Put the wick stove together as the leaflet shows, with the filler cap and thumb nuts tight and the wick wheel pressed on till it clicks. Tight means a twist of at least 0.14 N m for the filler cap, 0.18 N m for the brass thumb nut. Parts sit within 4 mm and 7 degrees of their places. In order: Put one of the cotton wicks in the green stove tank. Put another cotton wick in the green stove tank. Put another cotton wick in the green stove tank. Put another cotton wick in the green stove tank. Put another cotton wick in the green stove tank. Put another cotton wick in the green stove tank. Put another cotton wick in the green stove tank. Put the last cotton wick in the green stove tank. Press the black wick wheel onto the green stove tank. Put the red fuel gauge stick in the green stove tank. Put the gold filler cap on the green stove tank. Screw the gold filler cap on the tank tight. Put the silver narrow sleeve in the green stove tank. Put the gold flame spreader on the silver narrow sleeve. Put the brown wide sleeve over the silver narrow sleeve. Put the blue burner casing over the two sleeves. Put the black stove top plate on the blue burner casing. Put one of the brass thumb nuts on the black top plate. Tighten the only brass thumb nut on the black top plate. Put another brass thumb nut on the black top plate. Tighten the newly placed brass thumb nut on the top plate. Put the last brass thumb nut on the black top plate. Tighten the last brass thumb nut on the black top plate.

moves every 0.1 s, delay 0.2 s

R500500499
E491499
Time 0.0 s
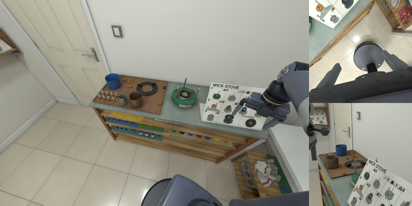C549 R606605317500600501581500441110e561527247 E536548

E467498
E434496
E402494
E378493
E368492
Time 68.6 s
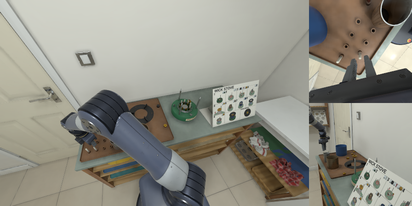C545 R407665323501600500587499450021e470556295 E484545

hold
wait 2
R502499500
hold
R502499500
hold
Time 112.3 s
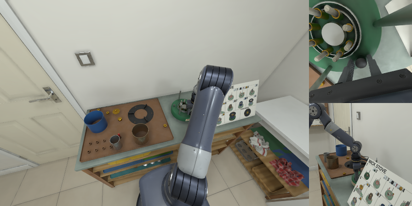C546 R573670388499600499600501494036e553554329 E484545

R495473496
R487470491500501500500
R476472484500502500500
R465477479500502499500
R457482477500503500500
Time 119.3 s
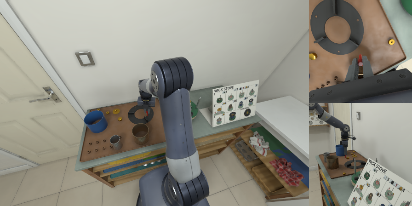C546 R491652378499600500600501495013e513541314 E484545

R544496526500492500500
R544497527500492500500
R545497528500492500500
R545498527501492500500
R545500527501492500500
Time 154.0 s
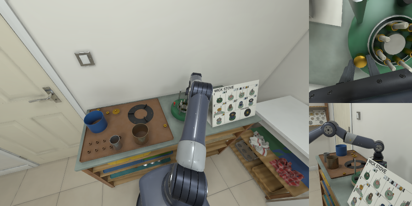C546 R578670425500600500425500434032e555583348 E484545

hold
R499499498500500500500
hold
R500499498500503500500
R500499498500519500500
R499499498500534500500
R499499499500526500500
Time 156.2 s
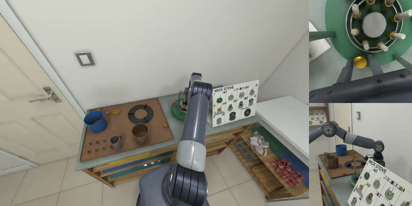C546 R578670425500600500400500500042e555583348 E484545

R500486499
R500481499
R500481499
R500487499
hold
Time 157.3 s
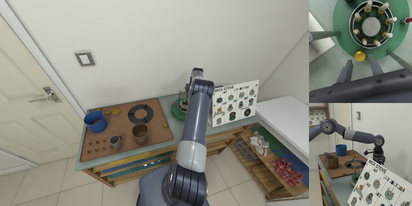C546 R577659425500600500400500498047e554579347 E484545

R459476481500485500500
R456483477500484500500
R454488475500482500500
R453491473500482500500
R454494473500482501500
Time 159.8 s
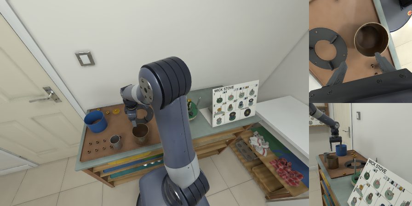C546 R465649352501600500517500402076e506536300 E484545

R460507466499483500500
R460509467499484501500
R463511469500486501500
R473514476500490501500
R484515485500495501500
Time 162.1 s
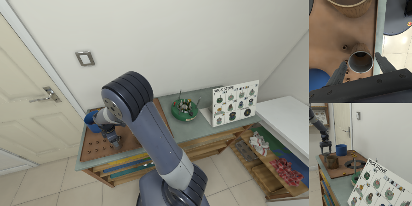C546 R440666330500600500551500414076e487544298 E484545

hold
hold
R500499499500500500460
R501499500500500500460
R501500500500500500460
R501500500500500500460
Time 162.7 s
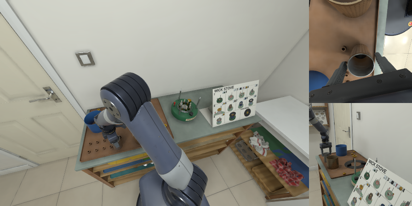C546 R440669330500600500550500414071e485545299 E484545

R501500499500500500490
R501500499500500501490
R501498500500500501490
R502487500500499500500
R503474502500498500500
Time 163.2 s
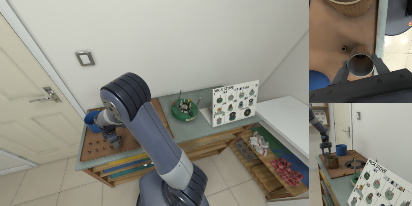C546 R440669330500600500550500414059e485545299 E484545

R508461505500495500500
R514454510500492500500
R523455517500490500500
R530460523500489500500
R536466527500488500500
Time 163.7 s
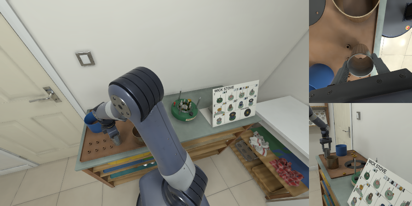C546 R443654333500600500557500418059e494539295 E484545

R538473529500487499500
R541478531500487499500
R543482532500487500500
R544486531500486500500
R546489531500485500500
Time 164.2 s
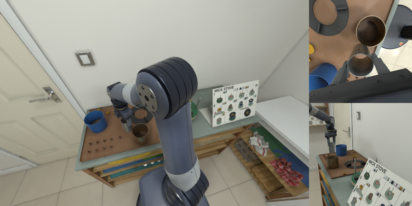C546 R462636348500600500574500433059e509533293 E484545

R545491531500486499500
R545492532500486499500
R546495531500486500500
R546496530500486500500
R547498530500485500500
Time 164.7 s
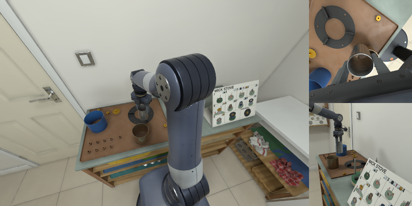C546 R486631365500600500589500455059e517532297 E484545

R546499529501485499500
R547499529501486499500
R547500528500486500500
R548502528500486500500
R548503527500487500500
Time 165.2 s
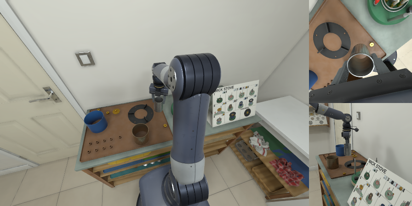C546 R514630383500600500599500484059e526536308 E484545

R549503526500487500500
R549504525501487500500
R548505523501488499500
R550506523500488499500
R549508521500489500500
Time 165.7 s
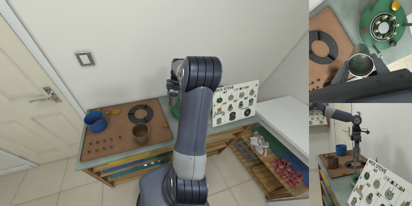C546 R540632398500600500600500509059e536543320 E484545

R547510517500490500500
R536513512501493500500
R523514506501496499500
R511509502
hold
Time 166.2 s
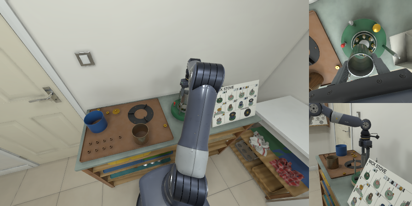C546 R562637407500600500597500525059e544551328 E484545

hold
hold
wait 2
R499499498
hold
R499499499
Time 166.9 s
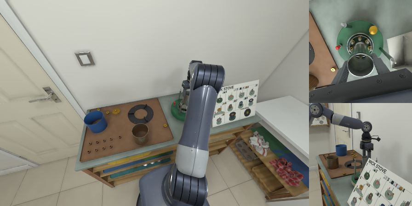C546 R565640408501600500596499527059e546553330 E484545

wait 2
R500508500
R500519501500500501500
R500526501
R500527500
R500525499
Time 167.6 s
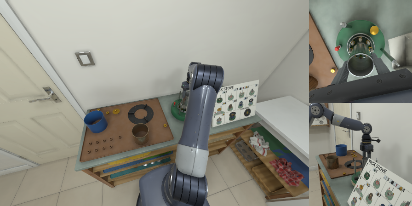C546 R564644408500600500596500527059e546554331 E484545

R500520499
R500511499
hold
hold
R500500499500500501514
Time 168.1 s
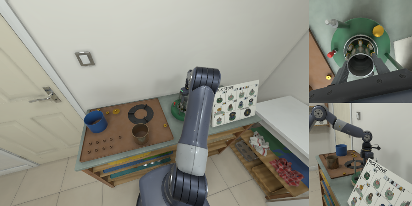C546 R564656408500600500596500527059e547558335 E484545

R500500499500500501511
R500500499
hold
R500493499
R500481499
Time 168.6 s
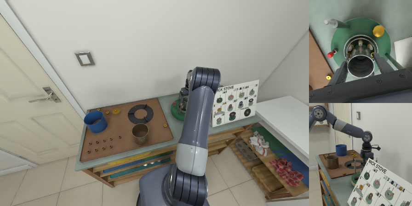C546 R564656408499600500596501527070e547558335 E484545

R495474499
R486476499501500500500
R472483499
R458492498502500500500
R449497498503500501500
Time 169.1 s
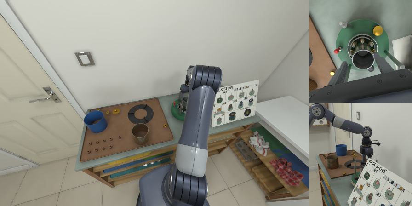C546 R560646408499600501596500527070e543553331 E484545

R447501498503500501500
R446503499503500501500
R446504499504500501500
R446505498504500501500
R446506498504500501500
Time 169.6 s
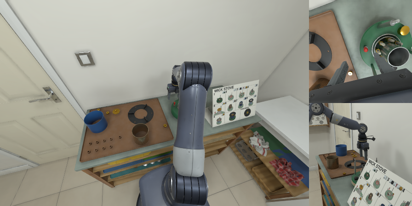C546 R535646408498600505596500527070e533550329 E484545

R447506499504500502500
R447506499504500502500
R447507499504500501500
R448508498504500501500
R447508498504499502500
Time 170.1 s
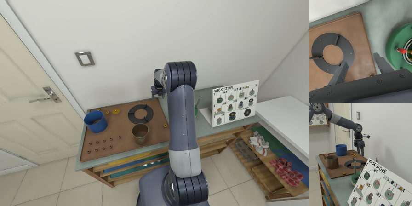C546 R503650407496599513597500526070e518550327 E484545

R448507499504499502500
R447508499504500501500
R447509499505500501500
R448509499505500502500
R448509499504500502500
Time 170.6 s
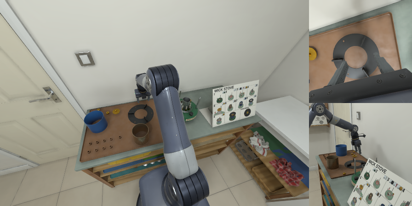C546 R473655407495598520596500527070e504554328 E484545

R448510499504500501500
R448511499504500501500
R448512499504500502500
R450513499504500502500
R451514499503500501500
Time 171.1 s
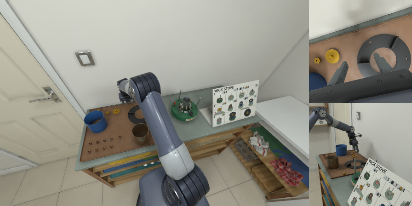C546 R444661406493596528596500526070e489565329 E484545

R452516499503500501500
R460519498503500501500
R474520498
R487515499501499501500
R496507500
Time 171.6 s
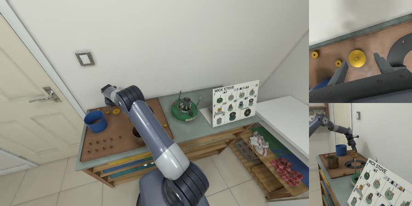C546 R420670406492594532597499526070e476580330 E484545

hold
hold
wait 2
R502498500
hold
hold
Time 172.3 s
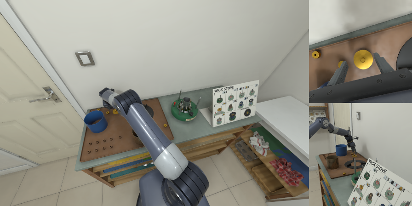C546 R417674406491594533596500527070e475582330 E484545

R502499500
hold
hold
R502507499500500500460
R503516498500500500460
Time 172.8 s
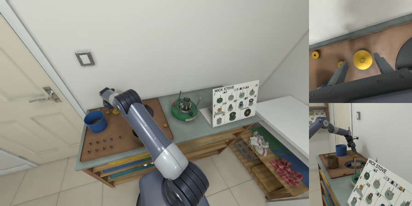C546 R418673406491594533596500527070e475582330 E484545

R503519498500500500462
R502515499
R501509499
hold
hold
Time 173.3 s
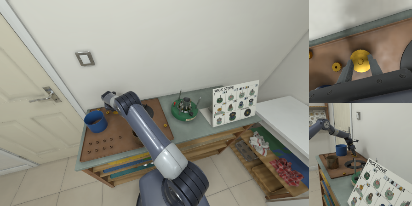C546 R418682406491594533596500527030e474586331 E484545

hold
R501499500500500500472
hold
hold
hold
hold
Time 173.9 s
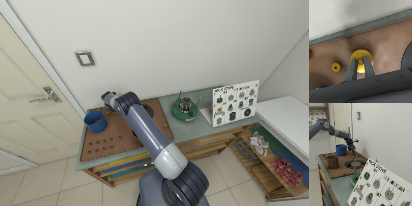C546 R418681406491594533596500527014e474586331 E484545

hold
R503494499
R507484499
R517475500
R531474500
R542475500
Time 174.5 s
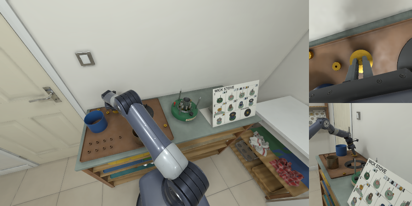C546 R420677406491594533596500527013e475583331 E484545

R547478499
R549480500
R550481500
R551482500
R550483500
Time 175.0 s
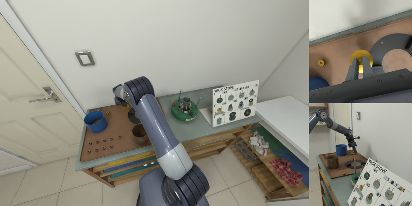C546 R446665406491594533596500527013e491562328 E484545

R550483500
R552484500
R551485500
R552485500
R551485500
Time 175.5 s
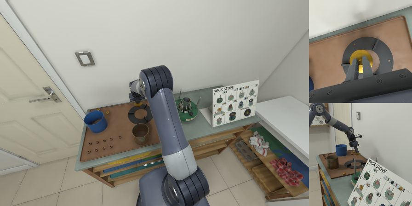C546 R471657407491594533596500527013e503553325 E484545

R551485500
R551486500
R552486500499500500500
R551487500
R551487500
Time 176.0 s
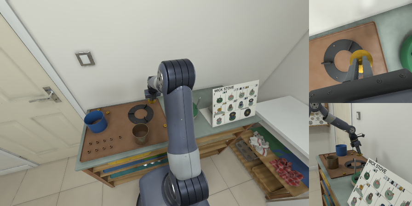C546 R501649407491594533596500527013e520544321 E484545

R551488500
R551488500
R551489500
R551489500
R552490501
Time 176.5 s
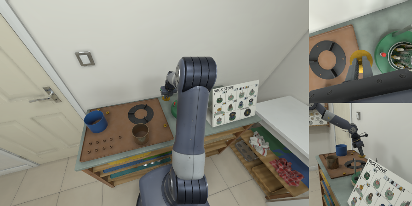C546 R526643408491594533596500527013e530542318 E484545

R552491500
R550494500
R549496500
R540502500500500500500
R528510500
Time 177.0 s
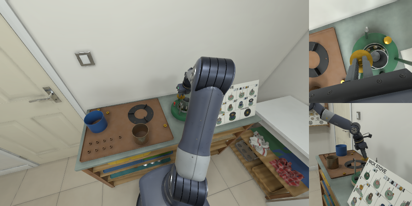C546 R557639408491594533596500527013e544542318 E484545

R514511500
R505505499
hold
hold
hold
